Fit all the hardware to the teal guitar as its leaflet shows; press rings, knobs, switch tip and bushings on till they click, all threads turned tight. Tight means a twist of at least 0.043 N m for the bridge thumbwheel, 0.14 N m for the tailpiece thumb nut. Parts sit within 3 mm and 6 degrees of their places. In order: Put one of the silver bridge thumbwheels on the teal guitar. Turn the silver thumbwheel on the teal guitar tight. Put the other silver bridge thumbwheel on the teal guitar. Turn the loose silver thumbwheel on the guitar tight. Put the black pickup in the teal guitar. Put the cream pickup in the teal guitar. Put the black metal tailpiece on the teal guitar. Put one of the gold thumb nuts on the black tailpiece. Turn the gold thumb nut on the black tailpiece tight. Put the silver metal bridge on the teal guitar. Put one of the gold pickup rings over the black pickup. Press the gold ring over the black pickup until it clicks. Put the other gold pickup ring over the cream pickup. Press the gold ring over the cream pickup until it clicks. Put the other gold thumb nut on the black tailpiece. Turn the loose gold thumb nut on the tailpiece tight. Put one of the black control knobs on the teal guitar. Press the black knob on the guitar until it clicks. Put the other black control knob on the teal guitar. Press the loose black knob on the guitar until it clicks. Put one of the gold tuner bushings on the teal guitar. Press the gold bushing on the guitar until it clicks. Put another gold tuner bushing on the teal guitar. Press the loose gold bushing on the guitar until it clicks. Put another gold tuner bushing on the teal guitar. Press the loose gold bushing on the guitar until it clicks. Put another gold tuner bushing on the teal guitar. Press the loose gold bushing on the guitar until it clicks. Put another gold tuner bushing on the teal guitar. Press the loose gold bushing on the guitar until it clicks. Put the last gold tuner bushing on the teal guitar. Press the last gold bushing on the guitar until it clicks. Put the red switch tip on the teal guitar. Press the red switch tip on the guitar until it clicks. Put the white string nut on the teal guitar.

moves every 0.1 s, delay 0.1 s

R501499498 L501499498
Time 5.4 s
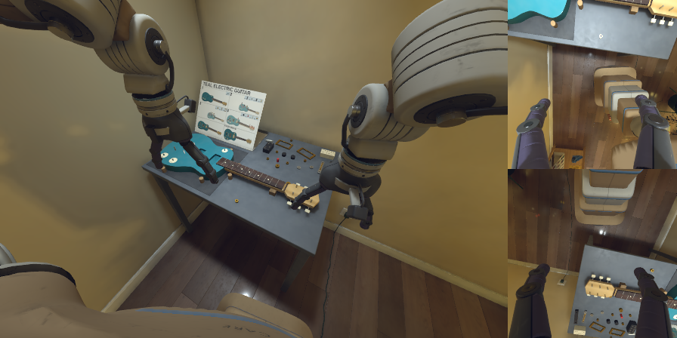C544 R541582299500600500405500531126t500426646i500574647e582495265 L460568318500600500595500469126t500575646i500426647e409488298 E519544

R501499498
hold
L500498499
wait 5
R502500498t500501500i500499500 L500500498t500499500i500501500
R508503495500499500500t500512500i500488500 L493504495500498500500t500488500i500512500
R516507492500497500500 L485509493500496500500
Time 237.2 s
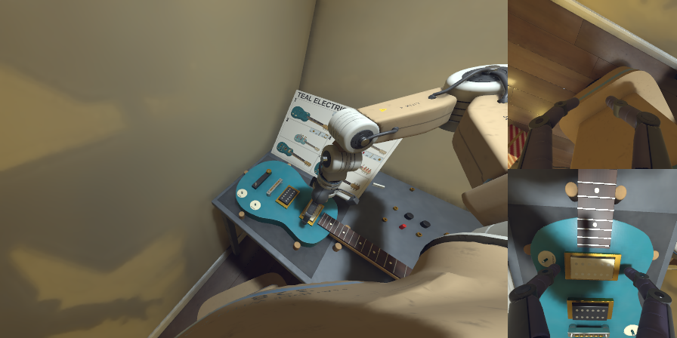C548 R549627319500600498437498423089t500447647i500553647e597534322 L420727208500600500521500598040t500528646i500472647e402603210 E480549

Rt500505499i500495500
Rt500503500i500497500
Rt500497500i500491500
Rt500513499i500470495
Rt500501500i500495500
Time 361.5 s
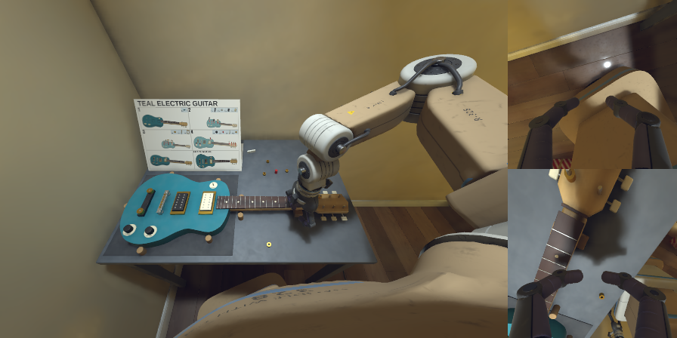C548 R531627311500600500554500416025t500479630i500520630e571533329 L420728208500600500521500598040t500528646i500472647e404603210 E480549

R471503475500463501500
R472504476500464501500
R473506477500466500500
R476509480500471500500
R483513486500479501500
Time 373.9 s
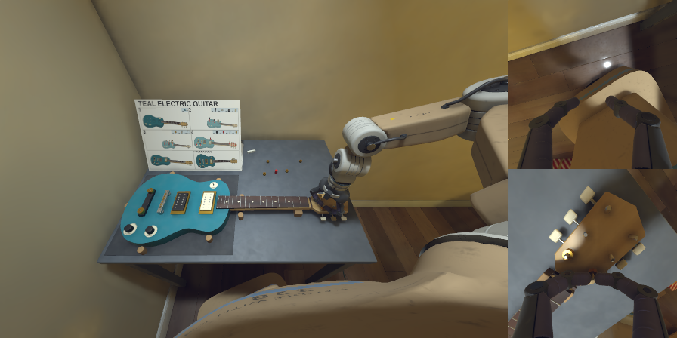C548 R561635324500600501566500424004t500490625i500510625e605536318 L420728209500600500521500598040t500528646i500472647e404604211 E480549

R502512498
R502507498
R502502498
R502498499
R502495499t500501502i500497501
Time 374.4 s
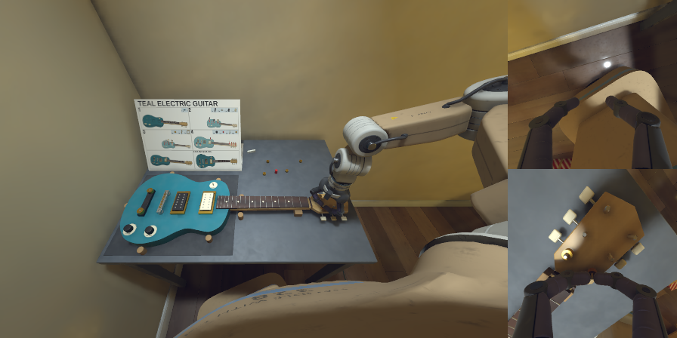C548 R560634324500600500566500424003t500490627i500509628e605536317 L420728209500600500521500598040t500528646i500472647e403603210 E480549

R502496499t500500499i500500499
R501497499t500499497i500502497
Rt500497497i500505498
Rt500496499
Rt500496502i500506502
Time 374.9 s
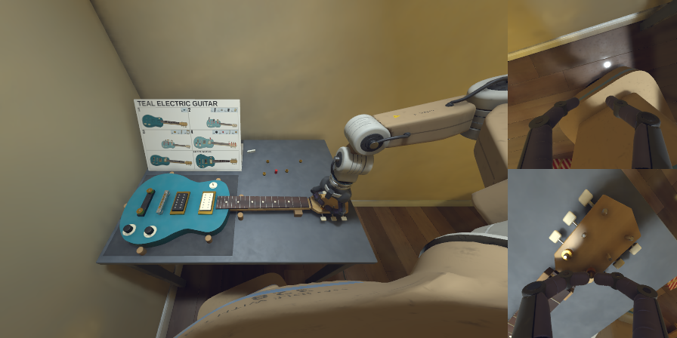C548 R561633323501600500565500424008t500487626i500511626e605535317 L420728208500600500521500598040t500528646i500472647e403603210 E480549

Rt500496503i500505503
Rt500496503i500505503
Ri500504503
Rt500498502
R500500499t500499501
R500504499
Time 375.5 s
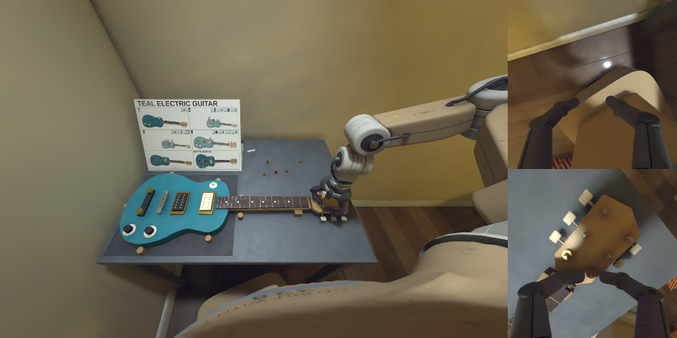C548 R561633323500600500565500424020t500481630i500518630e605536317 L420728208500600500521500598040t500528646i500472647e403603210 E480549

R500507499
R500505499
hold
hold
Rt500505501i500496501
hold
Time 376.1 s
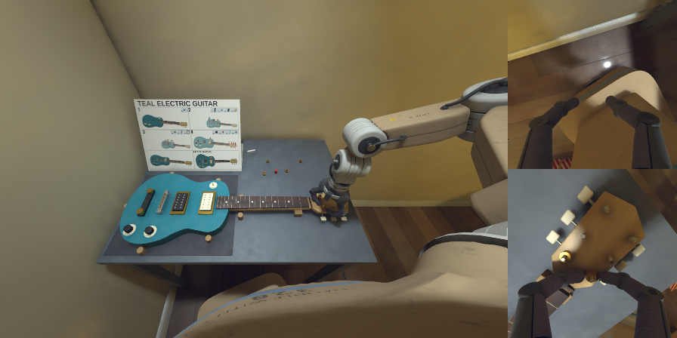C548 R561635323501600500565500424021t500481630i500518630e605537317 L420728208500600500521500598040t500528646i500472647e403603210 E480549

Ri500495500
Rt500499500i500499500
Rt500500499i500498498
Ri500498498
Rt500502499i500497499
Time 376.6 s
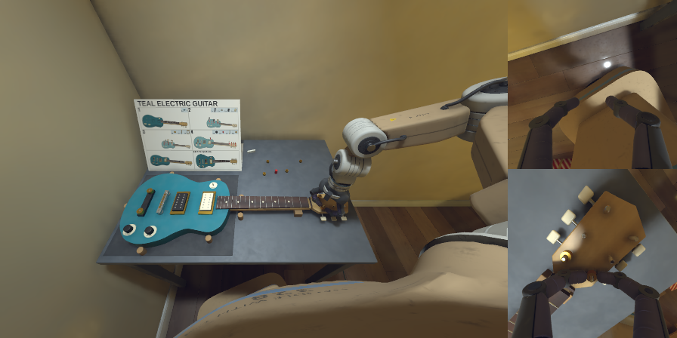C548 R561635323500600500565500424012t500485629i500513629e605537317 L420728208500600500521500598040t500528646i500472647e403603210 E480549

R500497499
R500496499
R500495499t500503499i500498499
hold
R500497499i500497499
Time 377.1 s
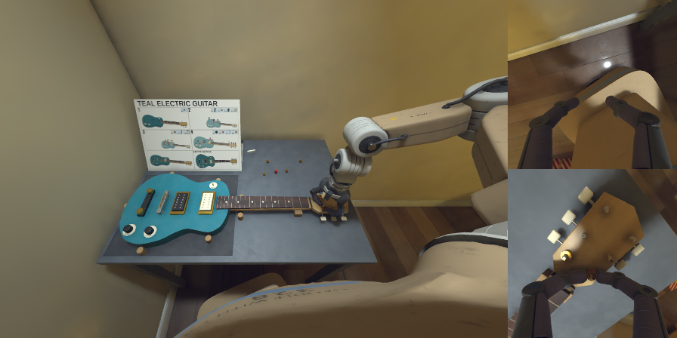C548 R561634323500600500565500424009t500486629i500512629e605536317 L420728208500600500521500598040t500528646i500472647e403603210 E480549

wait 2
Rt500502500
Rt500501500i500499500
Rt500500499i500500499
Rt500498500i500502500
Rt500495500i500505500
Rt500495500
Ri500505500
Rt500499501i500504501
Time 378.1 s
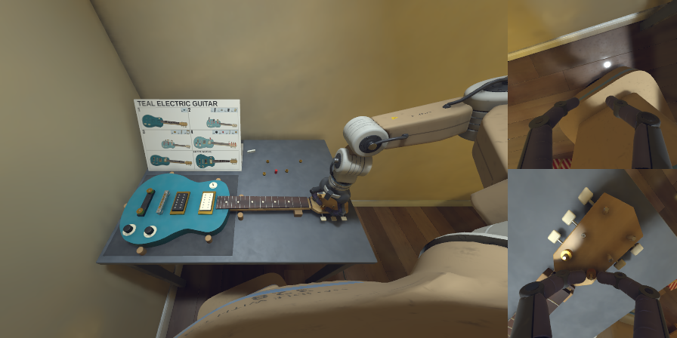C548 R561634323501600500565500424017t500482629i500515629e605536317 L420728208500600500521500598040t500528646i500472647e403603210 E480549

Rt500499501
hold
hold
R500497499
R500494499
R500490499
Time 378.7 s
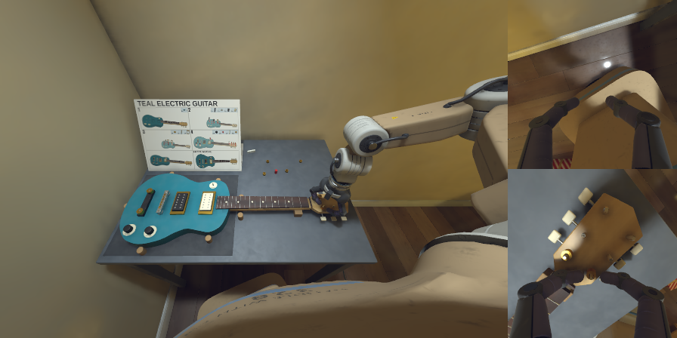C548 R561633323501600500565500424022t500480630i500518630e605536317 L420728208500600500521500598040t500528646i500472647e403603210 E480549

R500486499
R502482502500502500500t500499500i500502500
R505479507500505500500
R510483515500509500500
R516492526500513500500t500499500
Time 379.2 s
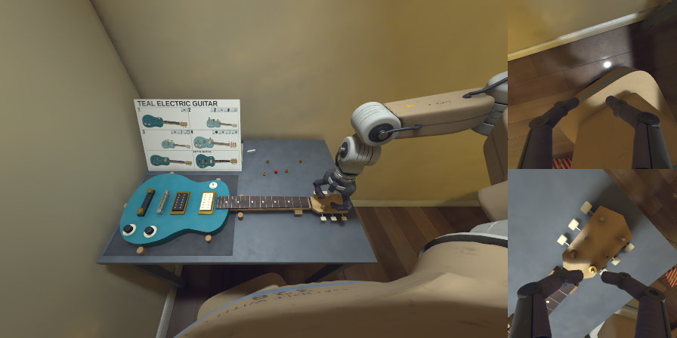C548 R563625327500600500560500420024t500480630i500520630e609532315 L420728208500600500521500598040t500528646i500472647e403603210 E480549

R520499532500516500500
R519502530500516500500e501498499
R516501525500514500500
R512499519501510500500
R508498511501506500500
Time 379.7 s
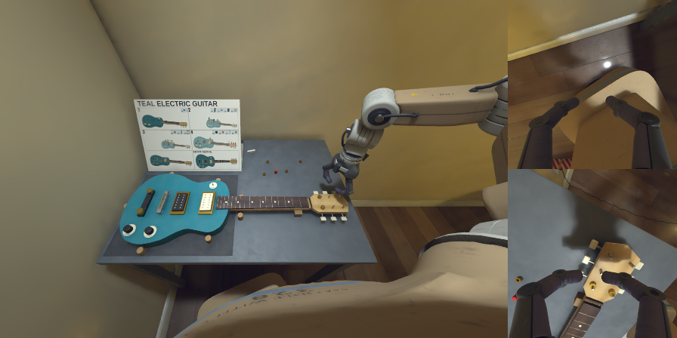C548 R572625342499600500537500407025t500479630i500520630e610532313 L420728208500600500521500598040t500528646i500472647e403603210 E480549

R504498504
R501498500
hold
R499498499
hold
hold
R499498499
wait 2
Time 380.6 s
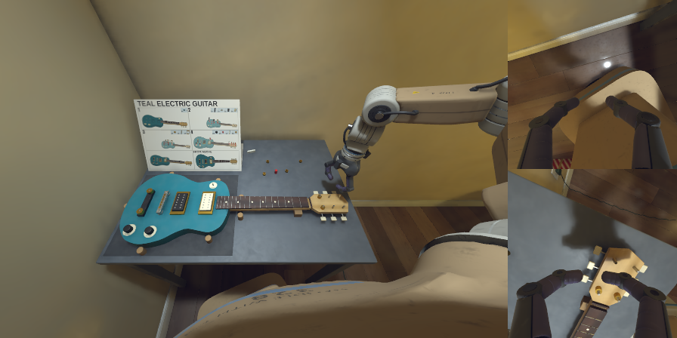C548 R573625343500600500535500406025t500479630i500520630e610532313 L420728208500600500521500598040t500528646i500472647e403603210 E480549

hold
B502500504
B508501519
B516503537
B521504549
B522504551
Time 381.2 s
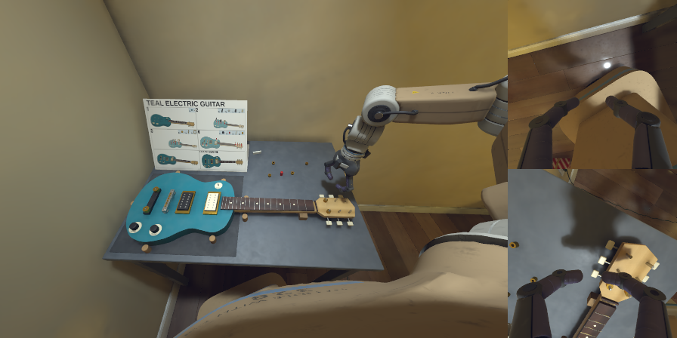C548 R572625344499600500535501406025t500479630i500520630e607532317 L419728209500600500521500598040t500528646i500472647e402603209 E480549

B518503544
B511501527
hold
hold
R500499499500501500500
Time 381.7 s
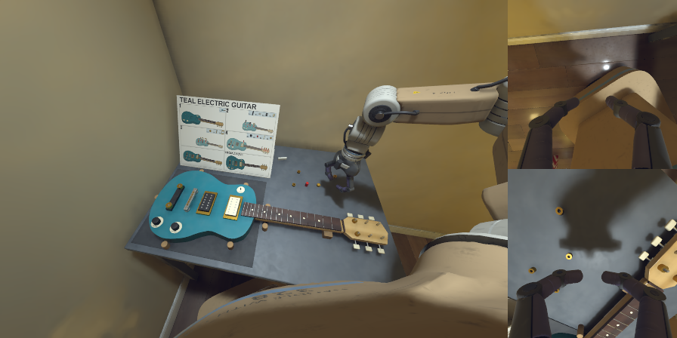C549 R573625343500600500535500406025t500479630i500520630e611531313 L420728208500600500521500598040t500528646i500472647e403603209 E480549

hold
hold
hold
hold
R503500504500503500500
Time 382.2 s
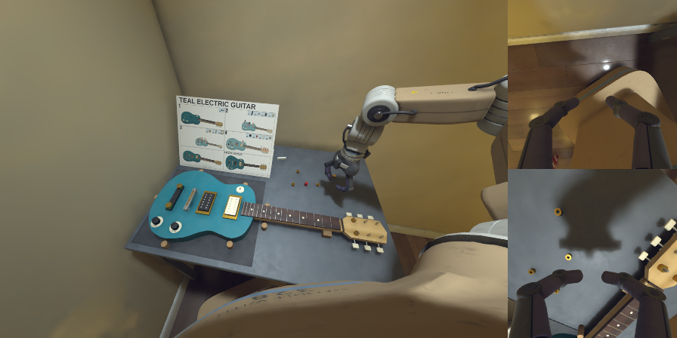C548 R573625343500600500534500406025t500479630i500520630e610532313 L420728208500600500521500598040t500528646i500472647e403603210 E480549

R506502510500507500500
R510503515500510500500
R513503519501512500500
R515501522501514500500
R516500524500516500500
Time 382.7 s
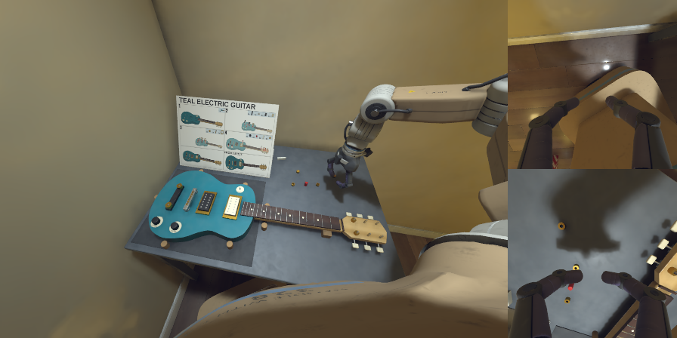C548 R577627351500600500519500402025t500479630i500520630e608533315 L420728208500600500521500598040t500528646i500472647e403603210 E480549

R516500526500517499500
R516501526501517499500
R514505523501515499500
R513510521501513500500
R509515513501508500500
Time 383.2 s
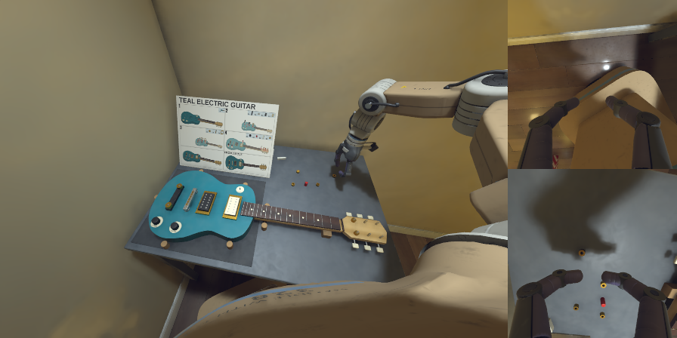C548 R586629365500600499489499401025t500479630i500520630e601536320 L420728208500600500521500598040t500528646i500472647e403603210 E480549

R505517506501504499500
R502511501501502499500
hold
R499498499
hold
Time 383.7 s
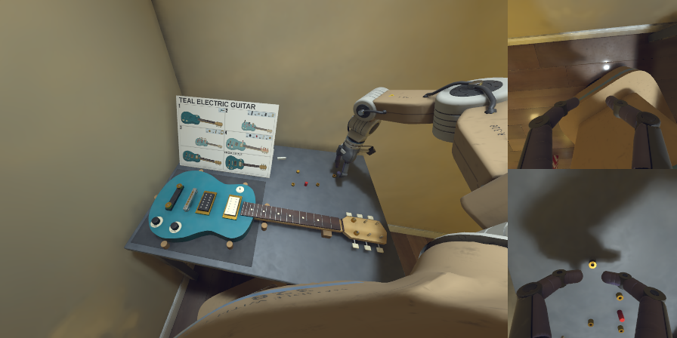C548 R588635368500600500483500401025t500479630i500520630e598539321 L420728208500600500521500598040t500528646i500472647e403603209 E480549

R499499499
R499508499
R499517499
R499520498
R499517498
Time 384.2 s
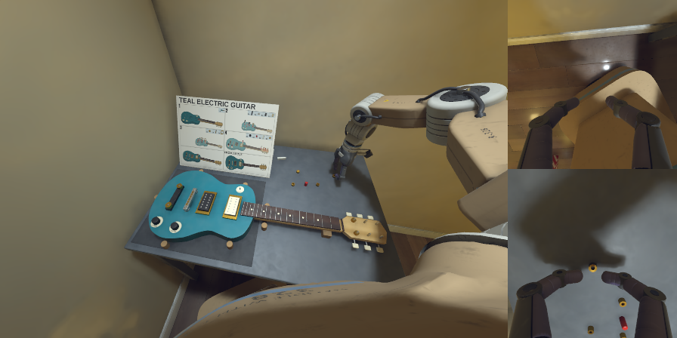C548 R587642368500600500483500401025t500479630i500520630e596543322 L420728208500600500521500598040t500528646i500472647e403603209 E480549

R499512499
R500507499
hold
R500499499
Ri500500501
Rt500505501i500496501
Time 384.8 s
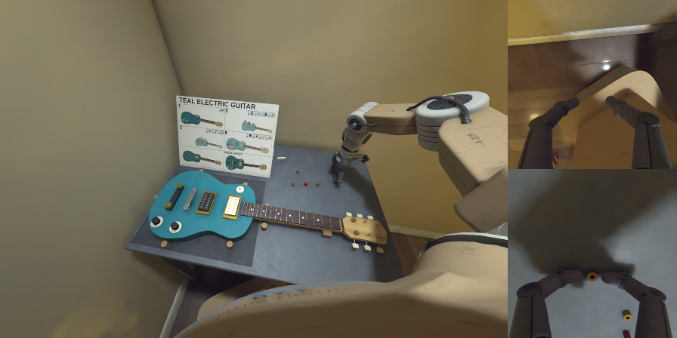C548 R587646368500600500483500401025t500479630i500520630e595546322 L420728208500600500521500598040t500528646i500472647e403603210 E480549

hold
Rt500505500i500495500
Rt500503500i500495500
Rt500502500i500495500
Rt500502500i500495500
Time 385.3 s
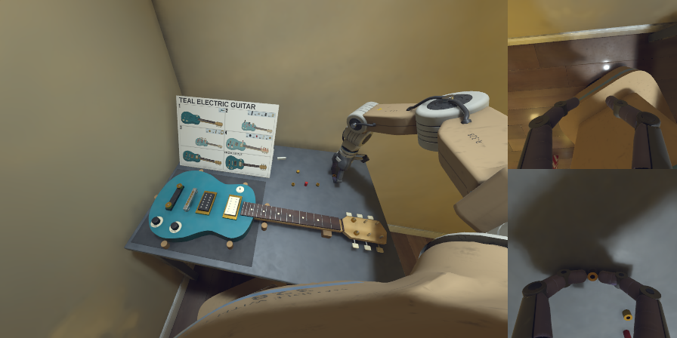C548 R587646368500600500483500401013t500485630i500514630e595546322 L420728208500600500521500598040t500528646i500472647e403603210 E480549

Rt500503500i500495500
Rt500500499i500499499
Rt500501498i500496497
Rt500503497i500493496
hold
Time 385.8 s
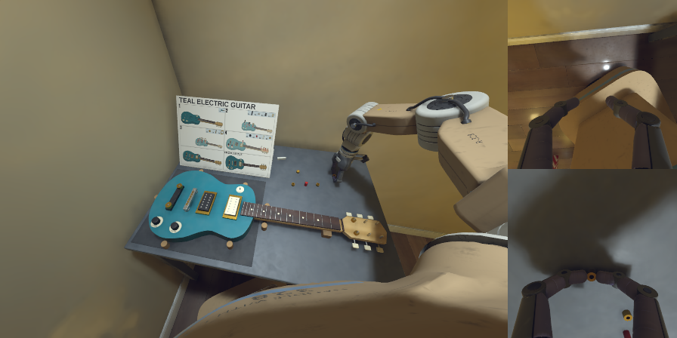C548 R587646368500600500483500401010t500485629i500511629e595546322 L420728208500600500521500598040t500528646i500472647e403603209 E480549

Rt500505498
Ri500494498
hold
Ri500493497
hold
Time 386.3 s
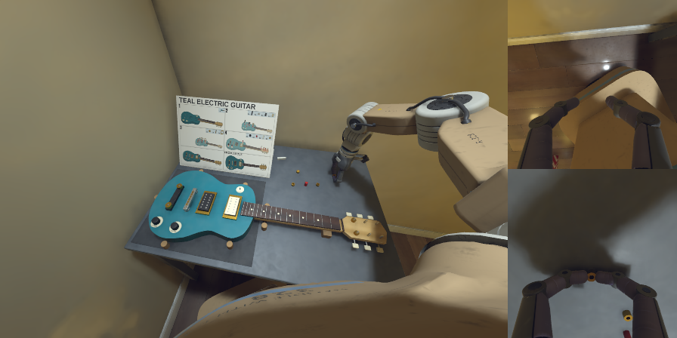C548 R587646368500600500483500401009t500486629i500511630e595546322 L420728208500600500521500598040t500528646i500472647e403603209 E480549

R500496499
R500493499
R499489499
R499485497
R500480491500497500500
R501476484500493500500
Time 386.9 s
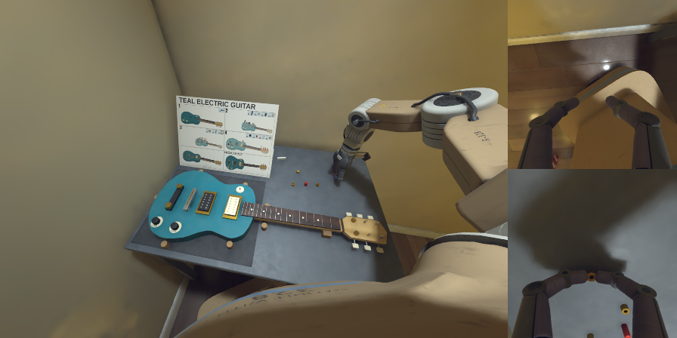C548 R587641367500600501483501401009t500486629i500511630e599542320 L420728208500600500521500598040t500528646i500472647e403603209 E480549

R501478473500489501500
R502481463499485500500e530485480
R502486458499482500500e529488479
R502488457499481500500
R502489458499482500500
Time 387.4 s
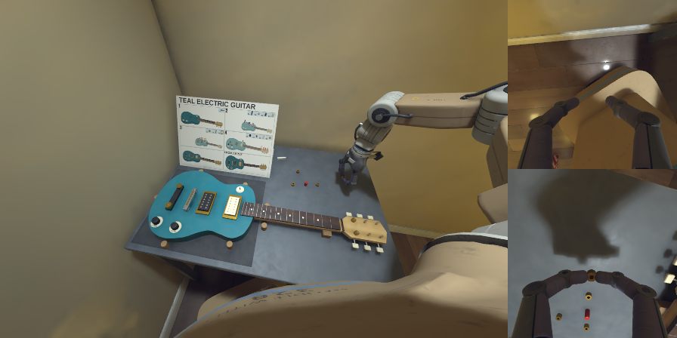C548 R588632351500600501509501400009t500486629i500511630e615535309 L420728208500600500521500598040t500528646i500472647e403603210 E480549

R503490457499482500500
R503490457499482500500
R502489457499482500500
R502490458499482500500
R502491459500483500500
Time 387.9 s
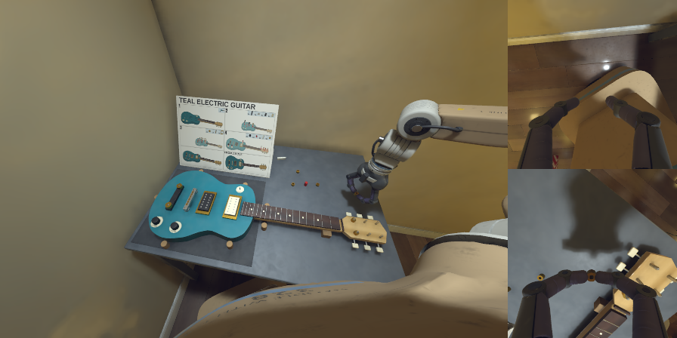C548 R590627328500600501542501409009t500486629i500511630e627537294 L420728208500600500521500598040t500528646i500472647e403603210 E480549

R502494461500484500500
R502498466499485500500
R501506474499489500500
R501511484499494500500
R500508492499497500500
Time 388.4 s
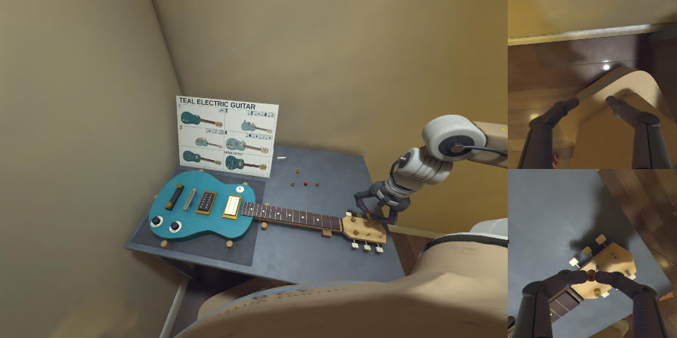C548 R591627312500600501563501423009t500486629i500511630e632540285 L420728209500600500521500598040t500528646i500472647e403603210 E480549

hold
hold
hold
R500501498
R501503498
R501503499
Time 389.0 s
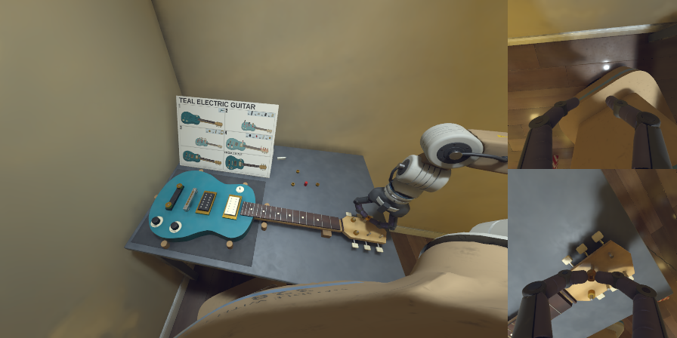C548 R592630310500600500565500424009t500486629i500511630e632540284 L420728209500600500521500598040t500528646i500472647e403603210 E480549

R500502500501500500500
R499502499
R499503498
R499506499
R500508499
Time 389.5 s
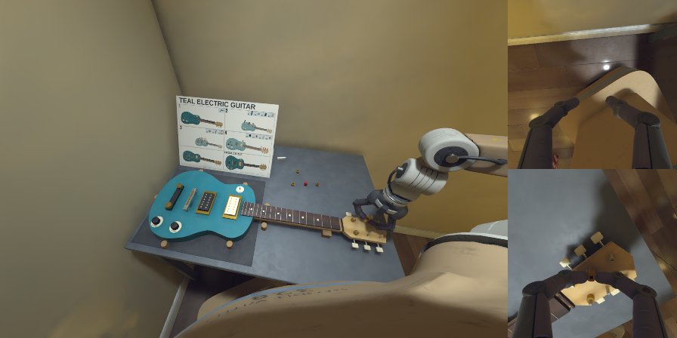C548 R592632310500600501565501424009t500486629i500511630e632540285 L420728209500600500521500598040t500528646i500472647e403603210 E480549

R500507499
R500504499
hold
hold
Rt500503499i500494497
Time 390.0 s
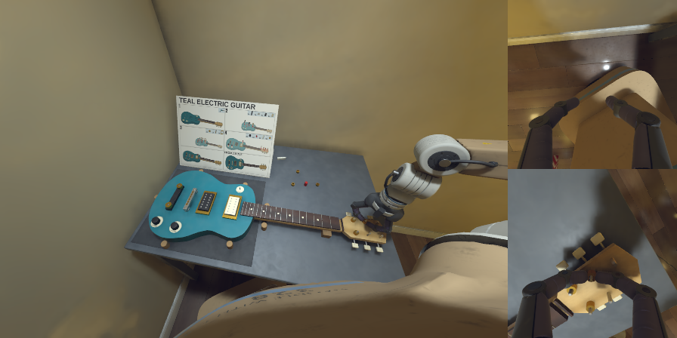C548 R592635310500600501565501424009t500486629i500511630e632540286 L420728209500600500521500598040t500528646i500472647e403603210 E480549

Rt500501500i500498499
Rt500499500i500501500
Rt500497500i500503500
Rt500495500i500505500
hold
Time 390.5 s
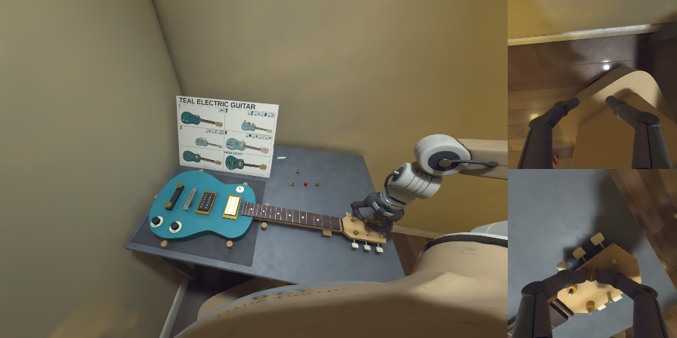C548 R592635310500600501565501424013t500484629i500513630e632540286 L420728209500600500521500598040t500528646i500472647e403603210 E480549

Rt500498500i500504500
hold
R499497499
R499492499
R499488499
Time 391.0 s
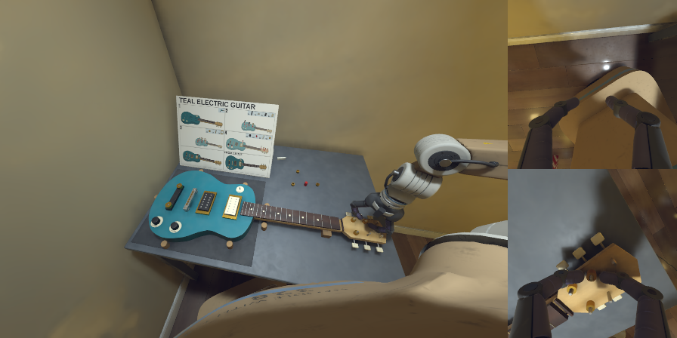C548 R592634310500600501565501424020t500481629i500517630e632540285 L420728209500600500521500598040t500528646i500472647e403603210 E480549

R500491499i500501501
Rt500500501
hold
Rt500505500i500495500
Rt500505500
Rt500505500i500495500
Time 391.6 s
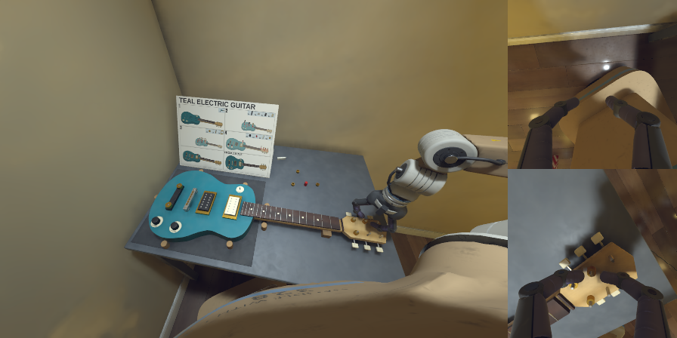C548 R592632310500600501565501424017t500483630i500516631e632540285 L420728209500600500521500598040t500528646i500472647e403603210 E480549

Rt500503500i500495500
Rt500503500i500497500
Rt500499499i500498499
Rt500502499i500495498
Rt500499500i500498500
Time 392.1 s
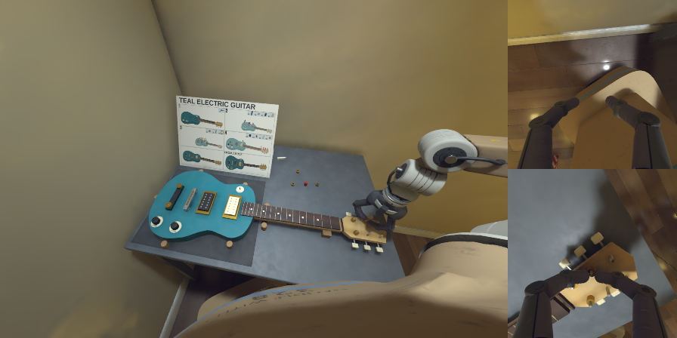C548 R592632310500600501565501424007t500487629i500510630e632540285 L420728209500600500521500598040t500528646i500472647e403603210 E480549

R499499499t500502499i500496498
R499503499t500501501i500502501
R500508499
R500510499i500503502
R501512499t500498502i500501502
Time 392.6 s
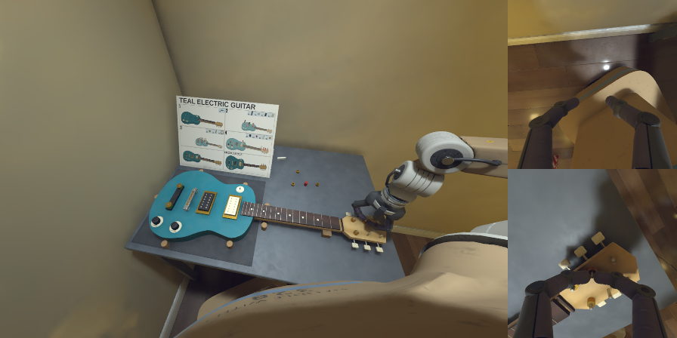C548 R592634311500600501565501424004t500490627i500510628e632540286 L420728209500600500521500598040t500528646i500472647e404603210 E480549

R501513498t500500502i500497501
R501513498t500501502i500495501
hold
hold
R501506499
R501501499
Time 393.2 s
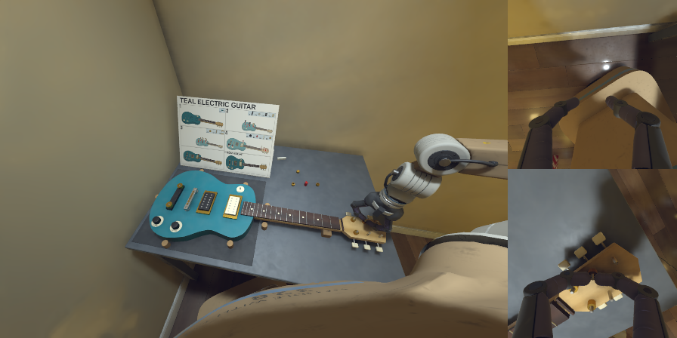C548 R592635311500600502565501424004t500489625i500510625e632540286 L420728209500600500521500598040t500528646i500472647e404604211 E480549

R501497499
R501494499t500501501i500497500
R501495499t500500499i500500499
Rt500499497i500502498
Rt500497499i500505499
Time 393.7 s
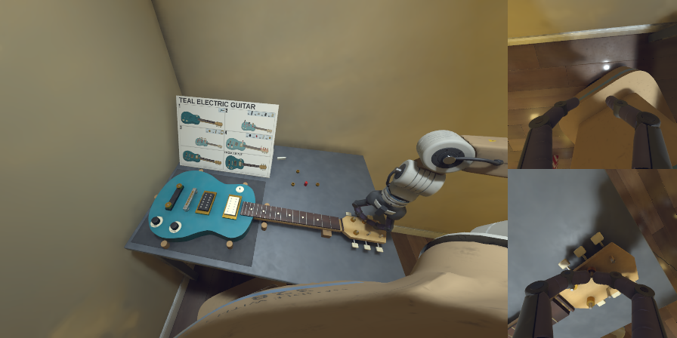C548 R592633311500600501565501424002t500489628i500508627e632540285 L420728209500600500521500598040t500528646i500472647e403603210 E480549

Rt500496500i500506500
Rt500495502i500506502
Rt500495503i500506503
hold
Rt500497502i500503502
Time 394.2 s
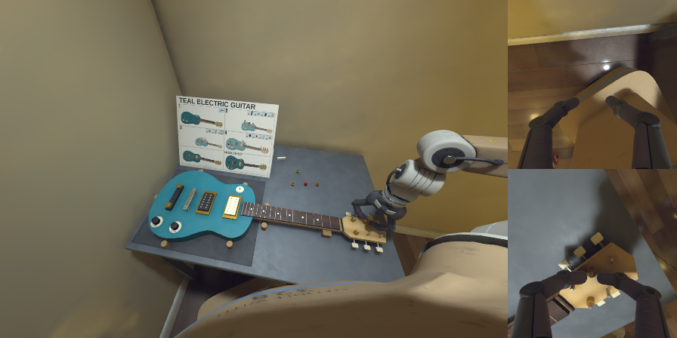C548 R592633311500600501565501424016t500483629i500516629e632540285 L420728209500600500521500598040t500528646i500472647e403603210 E480549

Ri500502501
hold
R499503499
R499507499
R500505499
R500502498
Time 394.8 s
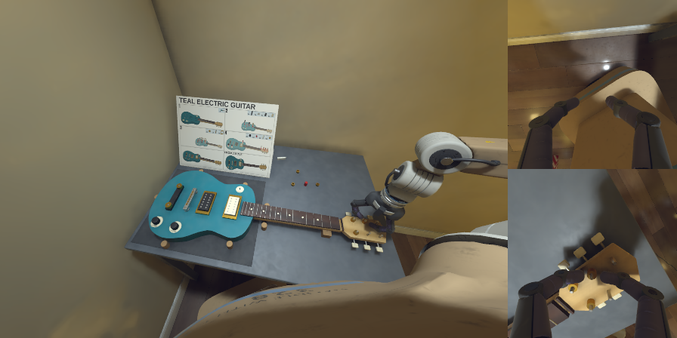C548 R592635311500600501565501424021t500481630i500518630e632540286 L420728209500600500521500598040t500528646i500472647e403603210 E480549

hold
hold
Rt500506500i500496500
hold
hold
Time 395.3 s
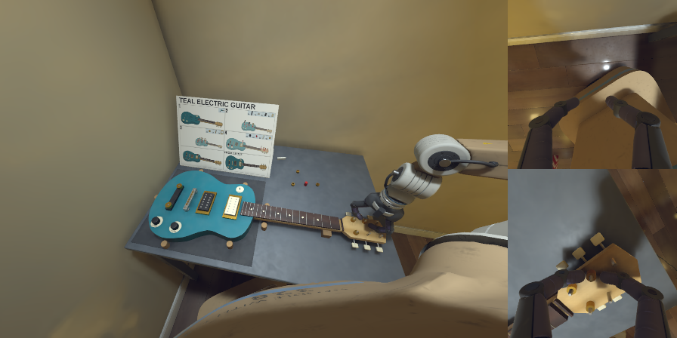C548 R592635310500600501565501424015t500485630i500516630e632540286 L420728209500600500521500598040t500528646i500472647e403603210 E480549

Rt500499500i500500501
Rt500500499i500498499
hold
Rt500502499i500497499
Ri500497499
Rt500503499
hold
R499498499
R499496499
R500495499
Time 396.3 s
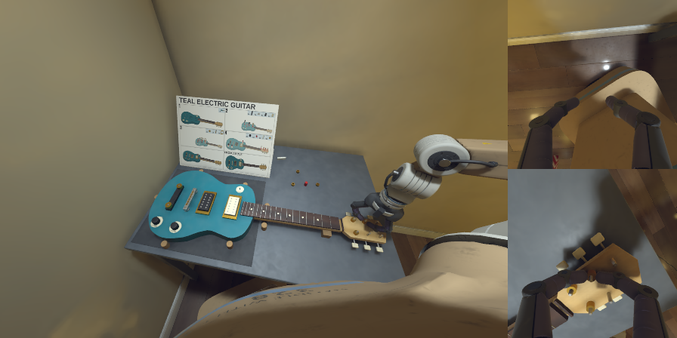C548 R592635310500600501565500424010t500485629i500512629e632540286 L420728208500600500521500598040t500528646i500472647e403603210 E480549

R500495499t500503499i500497499
R499496498
hold
R500498499
hold
